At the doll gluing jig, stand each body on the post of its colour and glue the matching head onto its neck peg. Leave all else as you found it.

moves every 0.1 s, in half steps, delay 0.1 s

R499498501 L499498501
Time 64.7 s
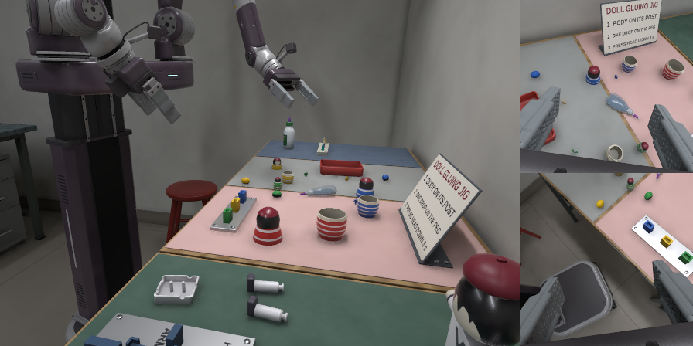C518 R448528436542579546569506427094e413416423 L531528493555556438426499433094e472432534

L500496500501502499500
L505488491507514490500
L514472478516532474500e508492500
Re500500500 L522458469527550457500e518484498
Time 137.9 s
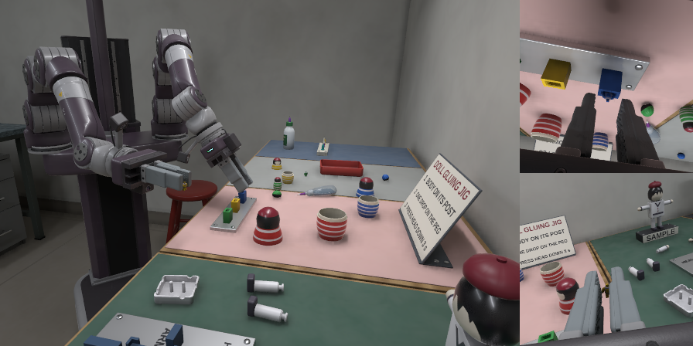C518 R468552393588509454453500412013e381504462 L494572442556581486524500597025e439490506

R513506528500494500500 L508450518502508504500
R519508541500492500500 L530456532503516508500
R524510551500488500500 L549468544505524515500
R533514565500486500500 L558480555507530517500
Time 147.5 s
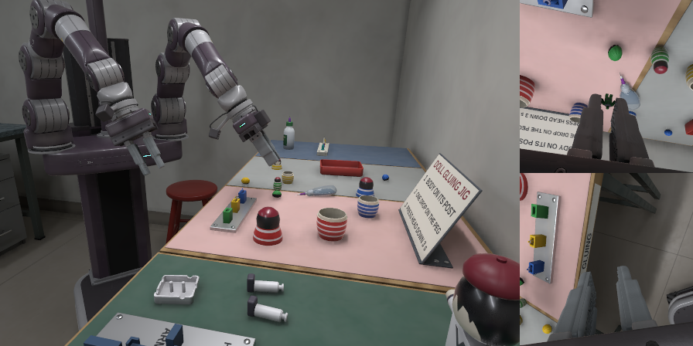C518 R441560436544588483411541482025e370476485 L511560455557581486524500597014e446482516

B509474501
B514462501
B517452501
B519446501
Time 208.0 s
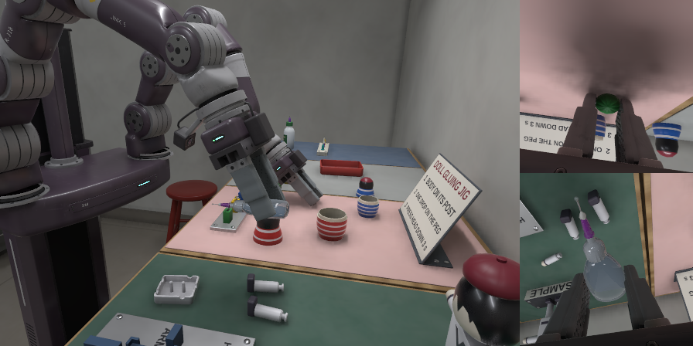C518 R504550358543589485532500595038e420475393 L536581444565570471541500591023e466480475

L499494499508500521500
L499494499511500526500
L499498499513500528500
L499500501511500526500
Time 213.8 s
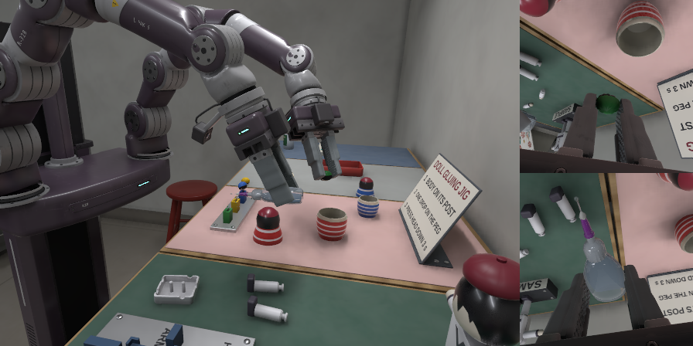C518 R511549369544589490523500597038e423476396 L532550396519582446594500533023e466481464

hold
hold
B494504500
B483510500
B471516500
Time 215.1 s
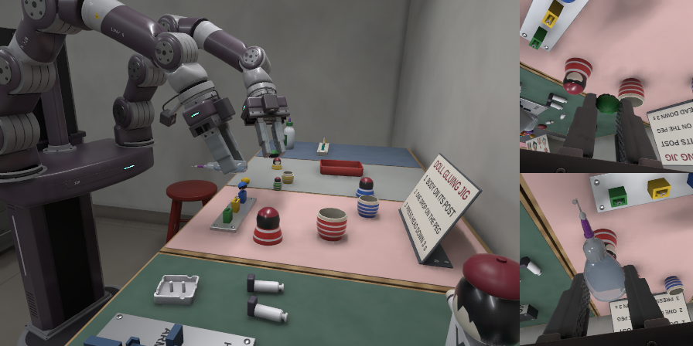C518 R487549408544589490523500597038e399476434 L508550435519582446595500533023e442482503

B483510500
hold
hold
hold
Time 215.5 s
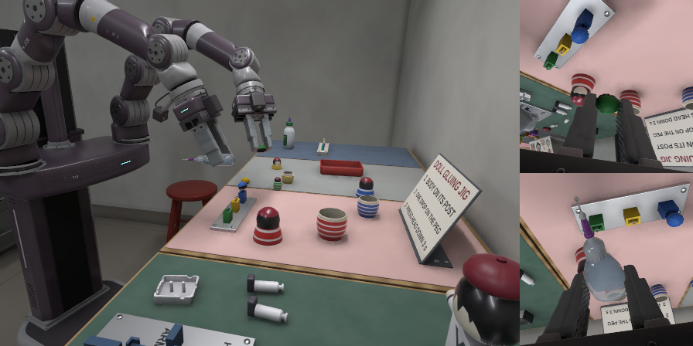C518 R482549417544589489523500597038e394477443 L503550444519582446595500533023e437482511

hold
hold
R501498501498500496500 L497512497
R511502497497500489500 L502530489
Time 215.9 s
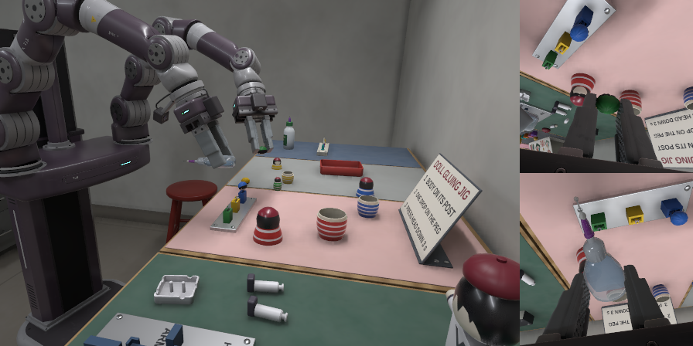C518 R482549416544589490523500597038e394476442 L503550443519582446595500533023e437482511

R520504496496500483500 L505532486
R524502497495500479500 L502526489
R527502497494500473500
R531502495494500471500 L497502500499500499500
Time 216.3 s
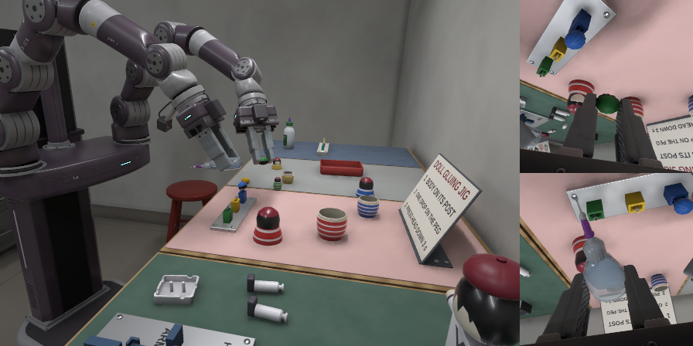C518 R486551415554583487523500597038e394476443 L504557440519582446595500533023e439485508

R534504495493500469500 L497498500
R534504495493500469500
R528500493493500472500
R522500493493500475500
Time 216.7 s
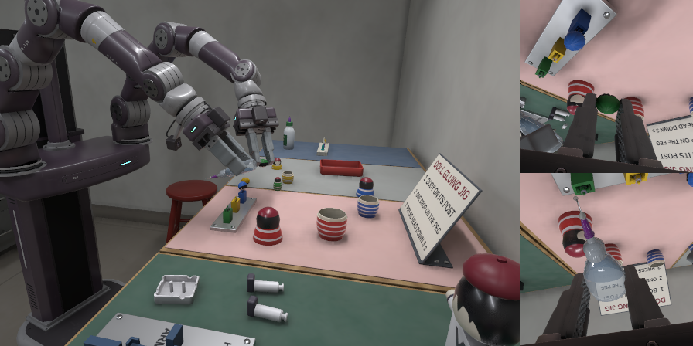C518 R494552414571568484522500597038e395479442 L504557440519582446595500533023e439485508

R520502496493500478500
R518504498495500479500
R518502498496500480500
R514500499496500483500
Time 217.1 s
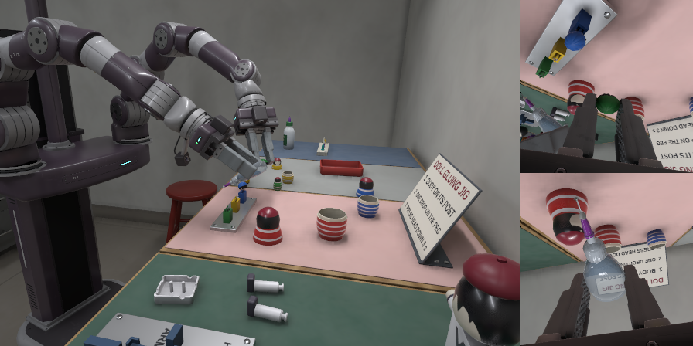C518 R499553413582554481523501597038e392494443 L504557440519582446595500533023e439485508

R507498501498500487500
R501498501
hold
hold
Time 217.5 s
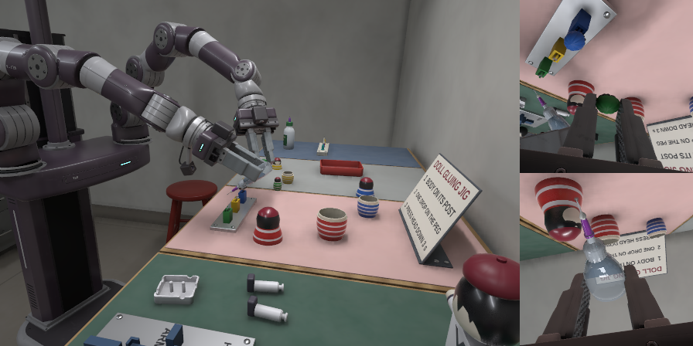C518 R502553412586547480523500597038e389504444 L504557440519582446595500533023e439485508

R499504501 L488504505500490500500
R497508500 L477512511500478500500
R497510500 L468514515500470500500
R497510500 L464518516500464500500
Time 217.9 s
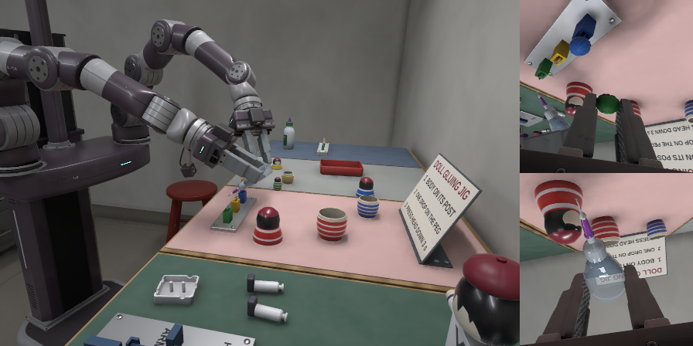C518 R502555412586547480523500597038e389505444 L502559441523582447592500540023e436483509

R497510500 L463520518500462500500
R497506500 L463520520501462501500
R497502500 L468516517500468503500
R499500501 L474514511499474501500
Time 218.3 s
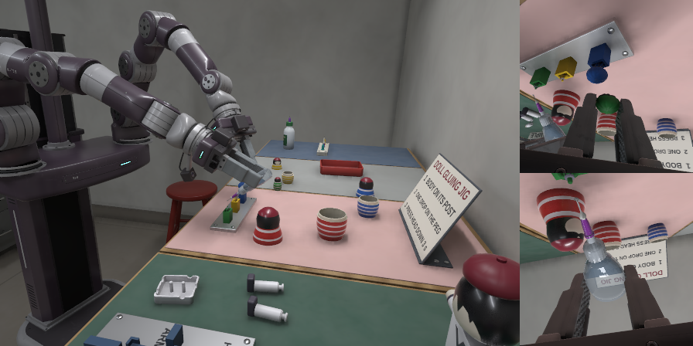C518 R502557412586547480523500597038e389508444 L494563445537582456577499564023e428478509

L483508507500484500500
hold
hold
hold
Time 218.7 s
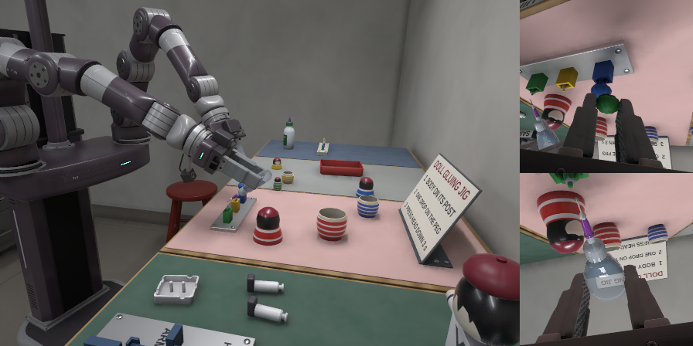C518 R502557412586547480523500597038e390508444 L490565446542582461568500573023e425476508

R497498500
R497498497
hold
hold
hold
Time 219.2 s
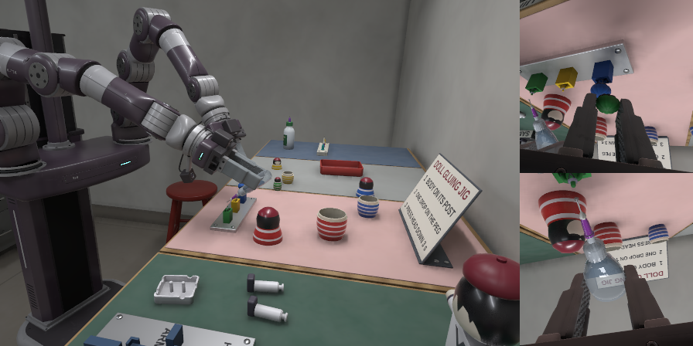C518 R502557412586547480523500597038e389508444 L490565446542582461568500573023e426476508

R499498501500500500508
R500498500
hold
hold
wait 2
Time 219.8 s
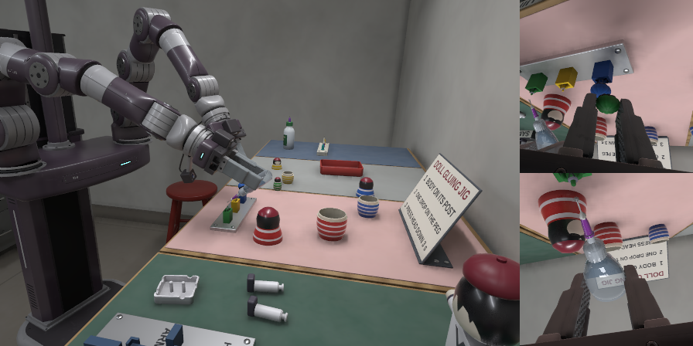C518 R502557411586547480523500597038e390508444 L490565446542582461568500573023e426477508

hold
hold
hold
hold
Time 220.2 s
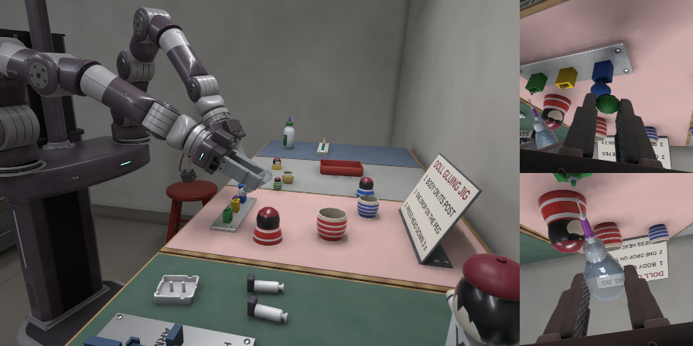C518 R502557411586547480523500597038e390508444 L490565446542582461568500573023e426477508

hold
hold
hold
hold
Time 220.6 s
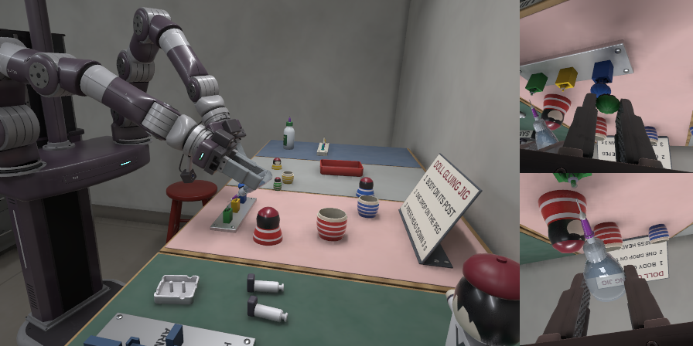C518 R502557411586547480523500597038e390508444 L490565446542582461568500573023e426477508

hold
hold
hold
R499498501500500500509
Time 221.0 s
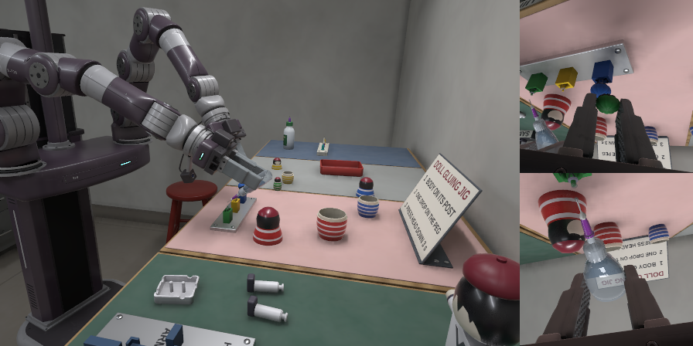C518 R502557411586547480523500597038e390508444 L490565446542582461568500573023e426477508

hold
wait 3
R501484499
R503472494500500503500 L499496499
R491468484500502508500 L496490486500502500500
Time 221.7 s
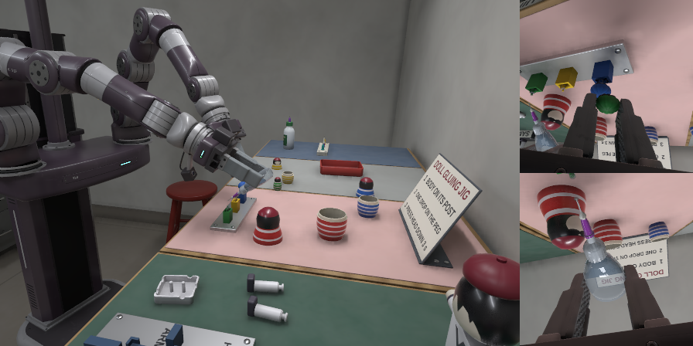C518 R502555411586547480523500597038e390507444 L490565446542582461568500573023e426477508

R474468472502502515500 L494482471500506500500
R454476459504504522500 L489478452500510500500
R435488447506506529500 L486480434499512501500
R425496443508504534500 L484488419499514501500
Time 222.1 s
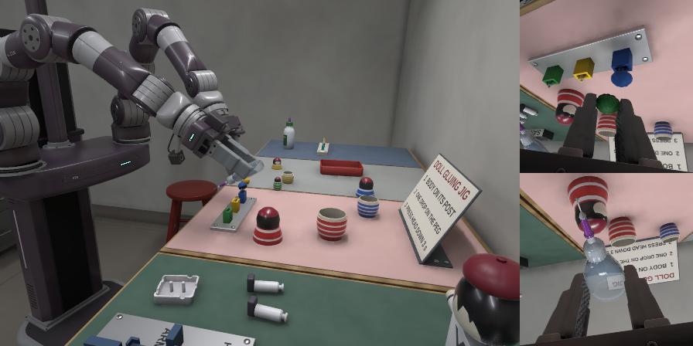C518 R495550404578559479525501597038e392490440 L489562438540582459572500569023e425477506

R420502445509504535500 L481498410500516500500
R419502446511506536500 L480510420499514499500
R421500448509508535500 L481520437499510499500
R431498454509506532500 L488524460499506499500
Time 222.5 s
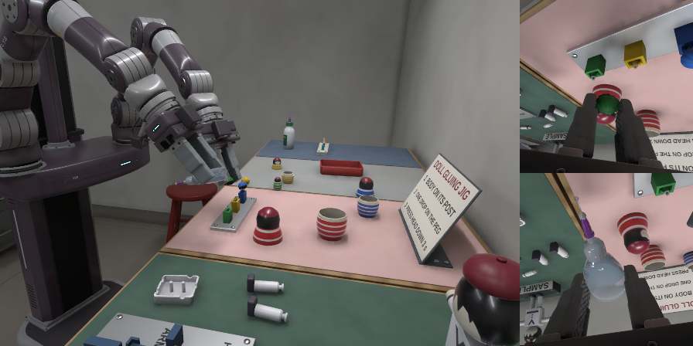C518 R478550392560578482528501596038e389477435 L486563420535582456579500562023e427484496

R446496465509504526500 L493524478497504500500
R460498475507504519500 L497514492
R471498485504502514500 L499504501500500500500
R484498494
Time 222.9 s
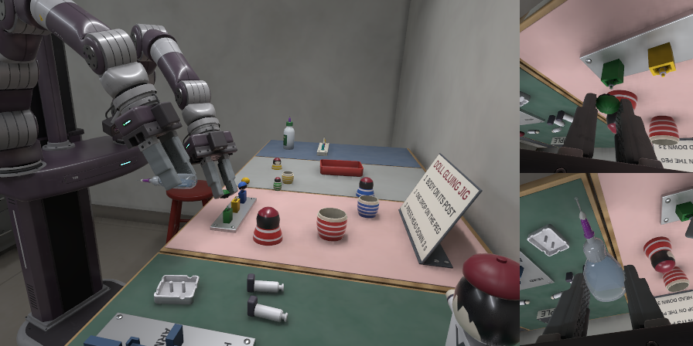C518 R467549384545588485531500595038e387477431 L484567415534582454580500560023e428488492

hold
R499498501
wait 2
L505502497
L511508494
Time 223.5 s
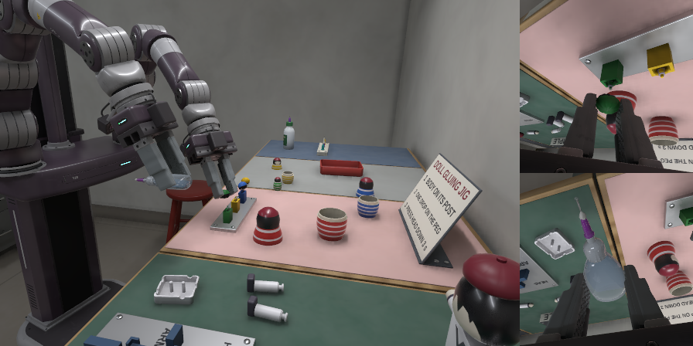C518 R466549384543589486531500595038e387477430 L484567415534582454580500560023e428488492

L510510495
L504510498
L500506500
L499504501
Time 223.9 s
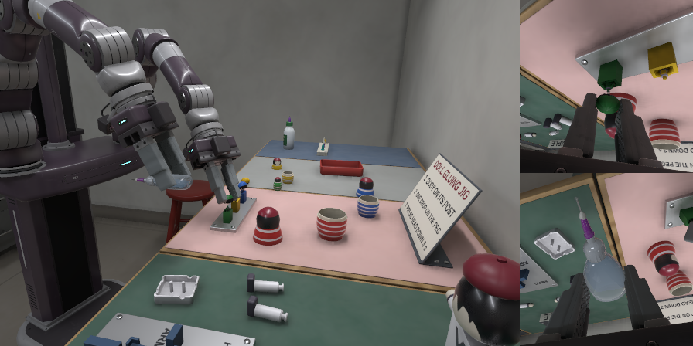C518 R466549384543589486531500595038e387477430 L486570414534582455580500560023e429491490

L499504501
L499504501
L499504501
hold
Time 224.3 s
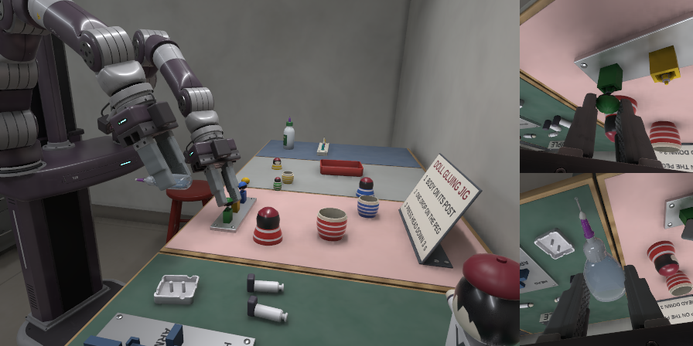C518 R466549384543589486531500595038e387477430 L486571414534582454580500560023e429492490

L499500504
hold
hold
hold
